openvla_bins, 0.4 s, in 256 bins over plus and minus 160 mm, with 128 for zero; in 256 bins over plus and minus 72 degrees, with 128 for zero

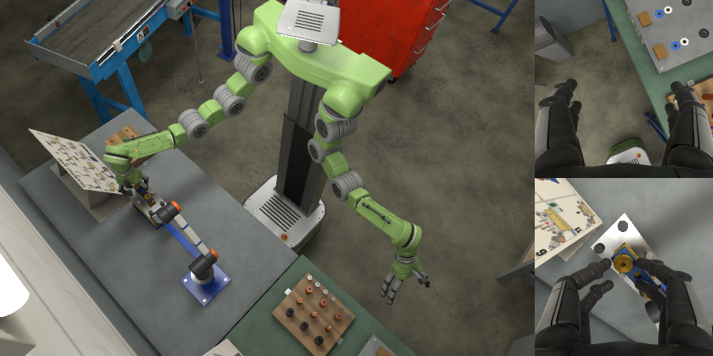R -538 47 1478, -4 51 86, 99 -9 10, 33, tips 19 -25 147, 18 25 147, -18 24 146, -18 -24 146. L 477 383 1239, 20 83 53, -93 33 -18, 126, tips 18 74 147, 18 -74 147, -18 -74 147, -18 74 147. Base. Camera 1505, 4 -51 -86

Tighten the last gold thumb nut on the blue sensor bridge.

138 122 132 131 84 53 67 128 128 128 128 128 128 128 128 128 128 128 128 128 128 128 128 128 128 255 128 128 128 128 128 128 128 128 128 128 128 128 128 128 128
